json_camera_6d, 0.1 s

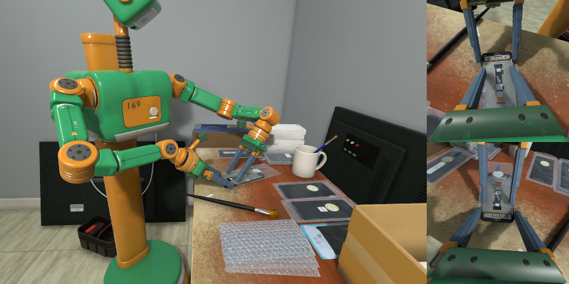R 33 121 715, 71 44 55, 45 32 -83, 73. L 69 108 731, -53 85 1, -47 -30 83, 51. Camera 375, 2 -94 -35
{"right": {"position": [0.033, 0.121, 0.715], "rotation": [0.543, -0.839, -0.026, 0.450, 0.317, -0.835], "gripper": 0.073}, "left": {"position": [0.069, 0.108, 0.731], "rotation": [-0.705, -0.431, -0.563, -0.473, -0.304, 0.827], "gripper": 0.051}}

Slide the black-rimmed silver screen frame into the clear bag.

{"right": {"position": [0.034, 0.124, 0.717], "rotation": [0.542, -0.840, -0.030, 0.458, 0.324, -0.828], "gripper": 0.080}, "left": {"position": [0.070, 0.111, 0.733], "rotation": [-0.704, -0.431, -0.565, -0.472, -0.311, 0.825], "gripper": 0.051}}
